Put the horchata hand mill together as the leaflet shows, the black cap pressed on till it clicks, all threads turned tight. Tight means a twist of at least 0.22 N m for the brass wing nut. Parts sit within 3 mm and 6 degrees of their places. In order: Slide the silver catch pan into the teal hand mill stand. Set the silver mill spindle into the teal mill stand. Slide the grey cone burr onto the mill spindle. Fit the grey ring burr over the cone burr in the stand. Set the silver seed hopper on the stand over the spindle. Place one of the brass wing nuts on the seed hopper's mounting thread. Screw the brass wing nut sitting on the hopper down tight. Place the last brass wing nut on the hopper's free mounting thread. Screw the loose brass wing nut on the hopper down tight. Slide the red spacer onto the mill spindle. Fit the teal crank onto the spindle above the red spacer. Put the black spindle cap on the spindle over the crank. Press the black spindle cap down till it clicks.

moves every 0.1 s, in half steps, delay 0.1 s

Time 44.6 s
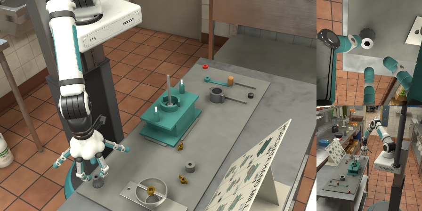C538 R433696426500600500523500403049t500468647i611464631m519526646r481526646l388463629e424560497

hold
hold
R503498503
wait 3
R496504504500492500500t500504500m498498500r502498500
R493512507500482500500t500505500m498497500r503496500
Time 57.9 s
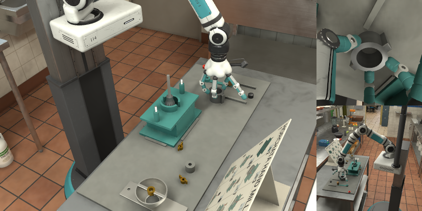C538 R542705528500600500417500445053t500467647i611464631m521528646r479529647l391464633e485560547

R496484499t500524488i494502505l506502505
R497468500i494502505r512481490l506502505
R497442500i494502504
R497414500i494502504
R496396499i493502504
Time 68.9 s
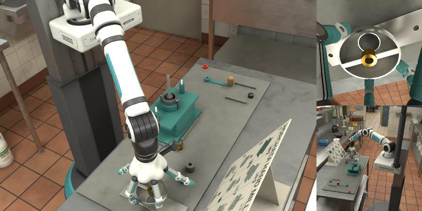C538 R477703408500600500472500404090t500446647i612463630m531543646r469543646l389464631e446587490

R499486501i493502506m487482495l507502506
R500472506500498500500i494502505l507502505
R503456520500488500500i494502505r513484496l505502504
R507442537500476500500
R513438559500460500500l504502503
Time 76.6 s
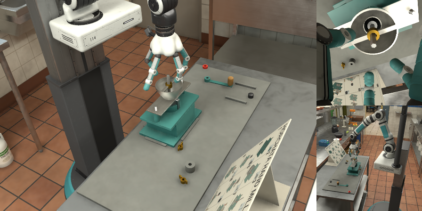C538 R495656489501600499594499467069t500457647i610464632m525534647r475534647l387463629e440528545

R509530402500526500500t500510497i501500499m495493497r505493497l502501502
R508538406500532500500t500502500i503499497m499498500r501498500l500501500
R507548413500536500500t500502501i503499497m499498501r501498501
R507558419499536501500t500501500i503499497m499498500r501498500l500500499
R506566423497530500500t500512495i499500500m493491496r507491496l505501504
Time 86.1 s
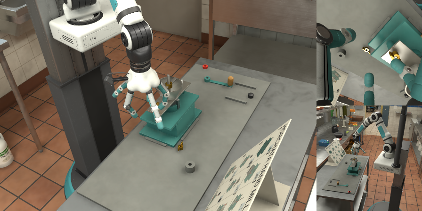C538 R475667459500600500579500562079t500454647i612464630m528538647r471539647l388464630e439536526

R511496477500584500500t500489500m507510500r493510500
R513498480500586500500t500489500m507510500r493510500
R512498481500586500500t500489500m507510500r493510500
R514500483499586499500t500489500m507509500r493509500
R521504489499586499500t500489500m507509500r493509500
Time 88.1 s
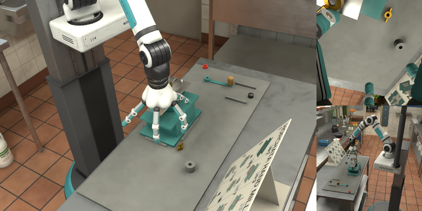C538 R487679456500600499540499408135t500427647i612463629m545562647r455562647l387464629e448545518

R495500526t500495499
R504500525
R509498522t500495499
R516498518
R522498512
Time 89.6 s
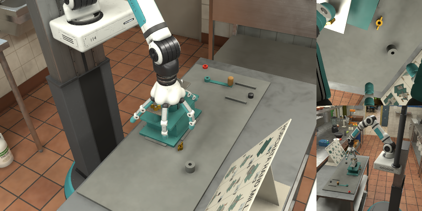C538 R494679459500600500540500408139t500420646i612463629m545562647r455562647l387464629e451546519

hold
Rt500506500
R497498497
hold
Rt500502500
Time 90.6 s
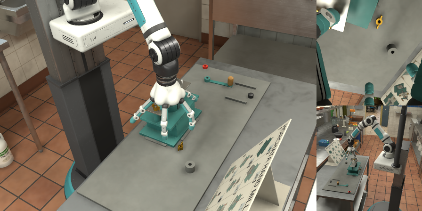C538 R494679458500600499540499408136t500426646i612463629m545562647r455562647l387464629e451546519

R484498482t500501501
R475498485t500501500
R473498491t500499500
R473498499t500498499
R476498508
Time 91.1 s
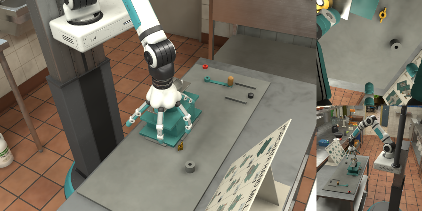C538 R490679454500600499540499408135t500427647i612463629m545562647r455562647l387464629e449546517

R478498515t500497499
R482500519t500496499
R489500523t500495499
R497500524t500495499
R505498524t500495499
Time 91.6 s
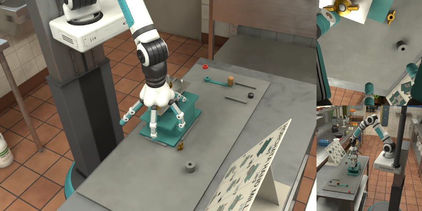C538 R486679458500600499540499408135t500426647i612463629m545562647r455562647l387464629e447544519

R512498522t500495499
R518498516
R520498511
R523498502t500498500
R521498495t500500501
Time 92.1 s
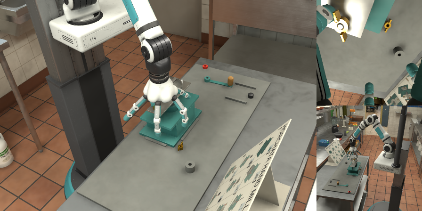C538 R489679462500600499541499409139t500421646i612463629m545562647r455562647l387464629e449543521

R519498488t500502501
R514498483t500504501
R506498479t500506501
R501498476t500508501
R492496473t500510502
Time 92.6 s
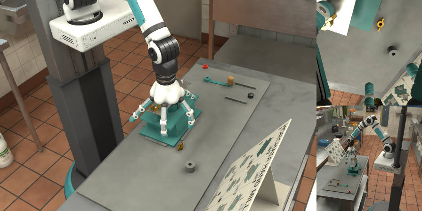C538 R493679460500600500540500409142t500416645i612463629m545562647r455562647l387464629e451546519

R484496474t500512502
R474498481t500510502
R467500488t500508501
R470498500500496500500t500501500
R475498507
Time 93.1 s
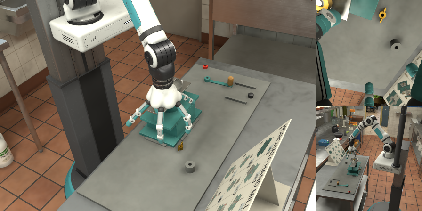C538 R490679455500600500539499408133t500429647i612463629m545562647r455562647l387464629e449547517

R479498513t500495499
R485498519t500495499
R491498522t500494499
R497500524t500493499
R502500524t500493499
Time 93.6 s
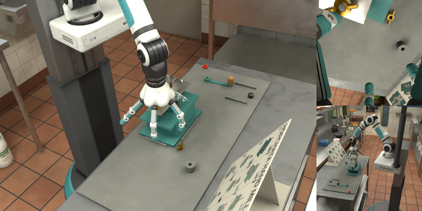C538 R486679458500600499540499408134t500429647i612463629m545562647r455562647l387464629e447544519

R511498521t500493499
R519498515t500494499
R522498512
R524498503
R522498494t500499500
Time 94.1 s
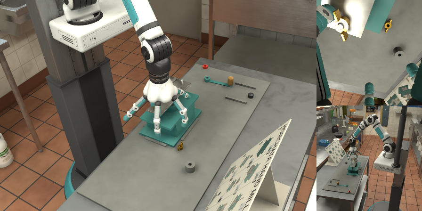C538 R489679462500600500541500409139t500421646i612463629m545562647r455562647l387464629e449543521

R518498487t500502501
R512498484t500504501
R508498480t500506501
R501498476t500509501
R492496473t500511502
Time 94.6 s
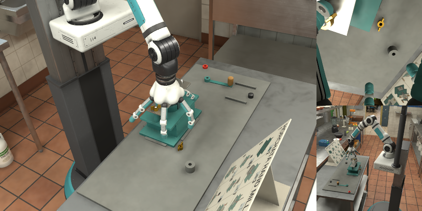C538 R493679460500600500540500409142t500416645i612463629m545562647r455562647l387464629e451546519

R482496475t500513502
R475498482t500511502
R473500488
R480498495t500501500
R487498499t500498500
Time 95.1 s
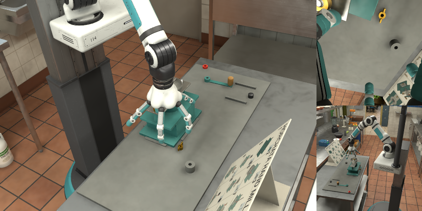C538 R491679455500600500539500408133t500429647i612463629m545562647r455562647l387464629e449547517

Rt500496500
Rt500495499
Rt500495499
Rt500495499
Rt500495499
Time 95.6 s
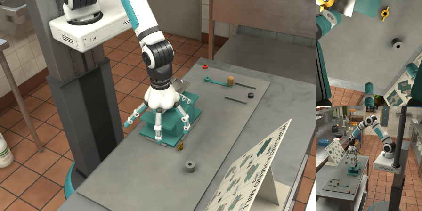C538 R489679454500600499540500408134t500428647i612463629m545562647r455562647l387464629e449547517

R497498503t500494499
Rt500494499
Rt500494499
Rt500494499
R497498503t500494499
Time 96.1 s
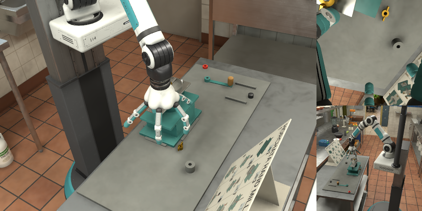C538 R489679454500600499541499409136t500426647i612463629m545562647r455562647l387464629e449546517

R493498504t500494499
R488498507t500494499
R483498512
R482498516
R487498520
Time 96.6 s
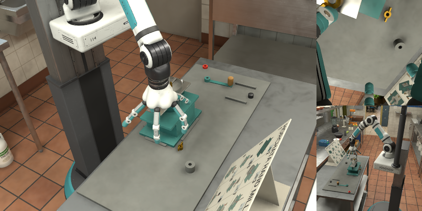C538 R487679455500600499540499409137t500423647i612463629m545562647r455562647l387464629e448546518

R491498524
R499498524
R506498522t500497499
R513498518
R517498514
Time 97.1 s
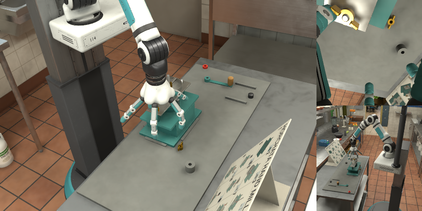C538 R486679461500600499541499409138t500422646i612463629m545562647r455562647l387464629e447543520

R520498508t500499500
R521498501t500501500
R521498492
R518498487t500503501
R511498483t500504501
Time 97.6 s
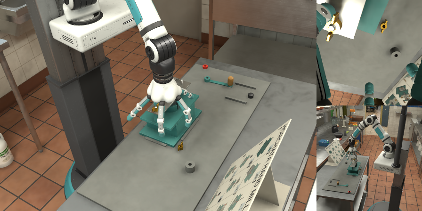C538 R492679462500600500541500409140t500419646i612463629m545562647r455562647l387464629e450544521

R505498477t500506501
R496496475t500508501
R489496473t500510502
R479498478t500511502
R471500484t500509501
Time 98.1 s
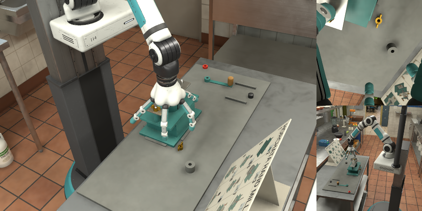C538 R494679457500600500539500408139t500421646i612463629m545562647r455562647l387464629e451547518

R467500491t500504501
R472498498500498500500t500499500
R473498505500504500500t500497500
R472500509500510500500t500495499
R471500511500516500500t500493499
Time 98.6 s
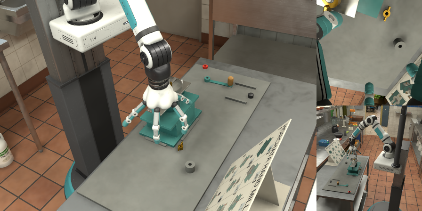C538 R488679455500600500537500407132t500431647i612463629m545562647r455562647l387464629e448546517

R472498512500520500500t500491499
R474500514500522500500t500490499
R475500512500524500500t500489498
R475500515501524501500t500487498
R476500516501522501500t500485497
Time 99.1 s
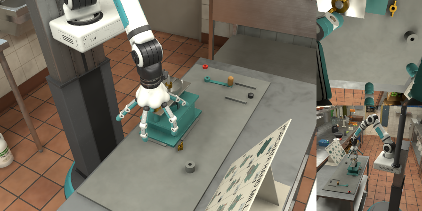C538 R482679456501600499518499402132t500432648i612463629m545562647r455562647l387464629e445543519

R479500516500520500500t500482497
R484502518501516501500t500480496
R489502517t500478496
Rt500477495
Rt500475495
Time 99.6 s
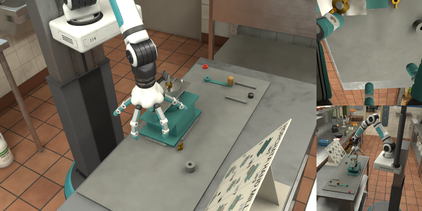C538 R478679457500600499501499400131t500433648i612463629m545562647r455562647l387464629e443542519

Rt500474494
Rt500473493
Rt500473492
R495500514t500472492
R495500509t500471492
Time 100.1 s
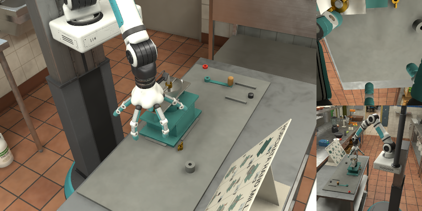C538 R478679456500600499501499400133t500430648i612463629m545562647r455562647l387464629e443542519

R494498497t500471491
R495492487
R498484482
R512470484
R532470492503496500500t500490496
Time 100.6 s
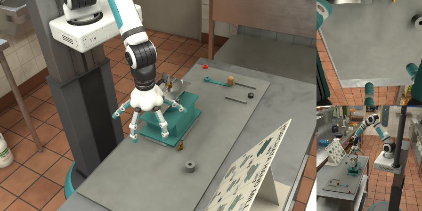C538 R478678452500600499501499400145t500412643i612463629m545562647r455562647l387464629e443543518

R562496492501490499500t500504502
R582530489500486500500t500518507
R585552489500486500500t500519506
R573562492500490500500t500514504
R555570494499494499500
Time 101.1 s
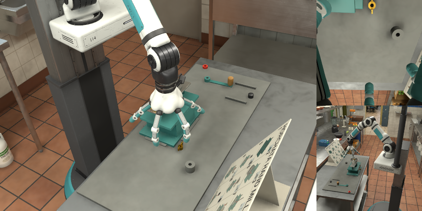C538 R495681449500600500510500401141t500417645i612463629m545562647r455562647l387464629e452551514

R539576496
R521572498t500501500
R506562500
R500544500
R499528501
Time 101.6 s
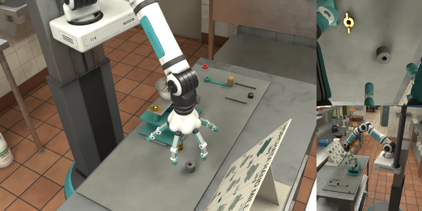C538 R505701448500600500513500401137t500424647i612463629m545562647r455562647l387464629e461567507

hold
hold
R497498500
hold
R497502500
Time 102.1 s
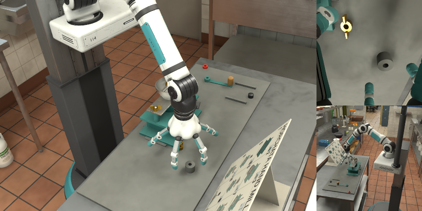C538 R505704448500600499513499401137t500424647i612463629m545562647r455562647l387464629e462569506

R496510502
R496522502
R494532500503498500500
R493532496
R490522490500500500500
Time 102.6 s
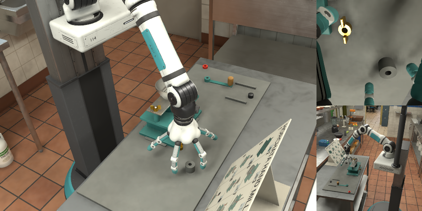C538 R504710448500600501514501401137t500424647i612463629m545562647r455562647l387464629e463572505

R490506485
R494500480
R499498477
R501498476
R499498477
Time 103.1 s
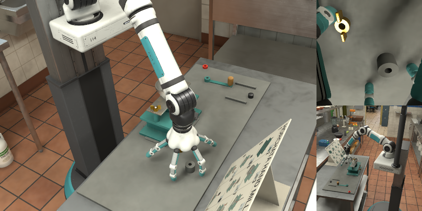C538 R503712443500600500514500401137t500424647i612463629m545562647r455562647l387464629e462577502

R499498477
R501498479
R499498480
R499498483
hold
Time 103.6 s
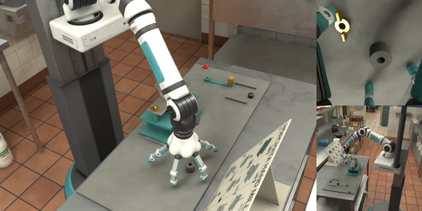C538 R504712437500600500514500401137t500424647i612463629m545562647r455562647l387464629e462581500

R499498499
hold
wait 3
R500498503
hold
hold
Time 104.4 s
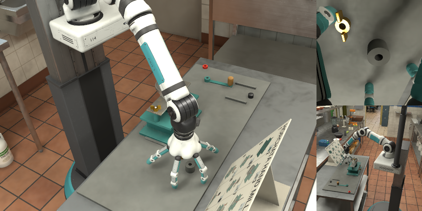C538 R504712436500600500514500401137t500424647i612463629m545562647r455562647l387464629e462582500

Rm501500500r499501500
R496492504t500503500m499498500r502498500
R495482506t500507500m497495500r504495500
R496466504t500510500m494492500r506492500
R497448503500502500500t500509500m494491500r506491500
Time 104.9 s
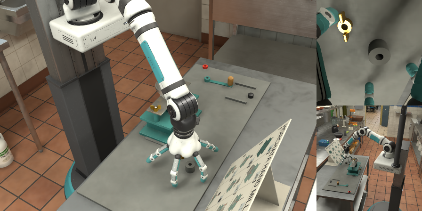C538 R504711437500600500514500401132t500427647i612463629m544560647r456560647l387464629e461580500

R497434506500516500500t500506500m494491500r506491500
R498424511500532500500t500504500m494491500r506491500
R499418516500548500500t500504500m493491500r507491500
R499416518500562500500t500506500m493491500r507491500
R498420520500570500500t500508500m493491500r507491500
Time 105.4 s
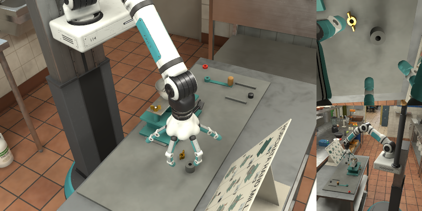C538 R504693439500600500491500400104t500437647i612463629m534547647r466547647l387464629e459567505

R496428521503572500500t500508500m493491500r507491500
R496448519503572500500t500508500m493490500r507490500
R495470517500572500500t500509500m493490500r507490500
R495504517500572500500t500510500m493490500r507490500
R495532517500572500500t500511500m493491500r507490500
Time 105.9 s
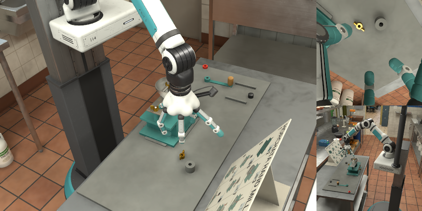C538 R503677444500600500430500428072t500450647i612463629m524533647r476533647l387464629e455555512

R495556517500572500500t500511500m496495500r504495500
R498566517500570500500t500511500m497496500r503496500
R496568519500566500500t500508500m499498499r501498499
R496564516500560500500t500503498i499501501m497495498r503495498l501500501
R496554513500548500500t500501500i501500500m500499500r500499500l500499500
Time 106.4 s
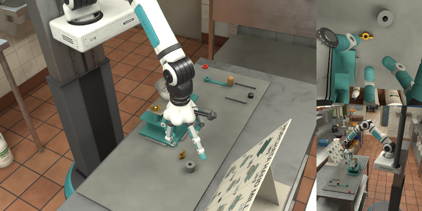C538 R503692448500600500401500488047t500466647i612463629m518524647r482524647l387464629e458560510

R496542510500536500500t500503500
R496526507499524499500t500505499i499500501m498498499r502498499l501501501
R497514506499516499500t500511496i494502505m494493496r506493496l505502505
R499504501t500501501i499500500m501501500r500501500l499500500
Rt500498502i502499498
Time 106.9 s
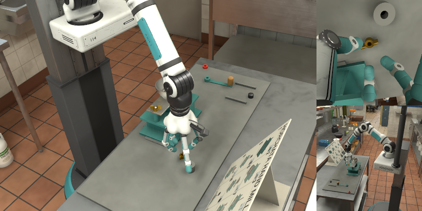C538 R502702451500600500402500520036t500473645i611464631m515520645r485520645l389464631e461565508

R497498500
hold
R499500501t500502500m499499500r500499500
R499508501t500505500m497497500r502496500
R499518501t500505500
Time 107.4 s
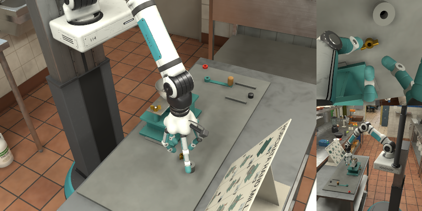C538 R502703451500600500402500520041t500471647i613463628m517523646r483523646l388464630e461566508

R497532500t500505500m497496500r503496500
R497540500500502500500t500505500m497496500r503496500
R497536500t500505500m497496500r503496500
R497524500t500505500m497496500r503496500
R497510500t500505500m497496500r503496500
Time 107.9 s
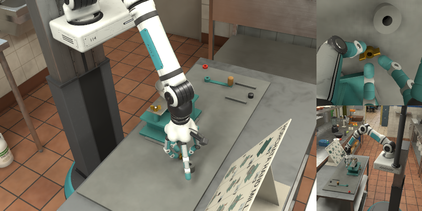C538 R502711451500600500402500521027t500480647i613463628m513518647r487517647l388464630e462572505

Rt500505500m497496500r503496500
R499498501t500505500m497496500r503496500
Rt500505500m497496500r503496500
Rt500501500
Rt500506496i498501502m497495497r504496497l500500499
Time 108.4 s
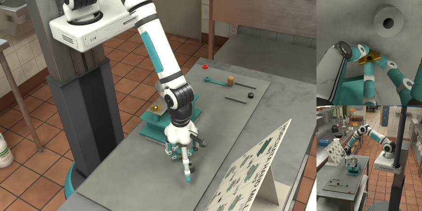C538 R502713451500600500402500521015t500486647i613463628m510513647r490513647l388464630e463573505

Rt500512492i494502505m494492493r506492493l503501502
Rt500516489m492489491r508489491l506502505
Rt500515491i494502505l506502505
R499496501t500514492i494502505r508490493l504501503
R497486500t500513492i494502505l502501502
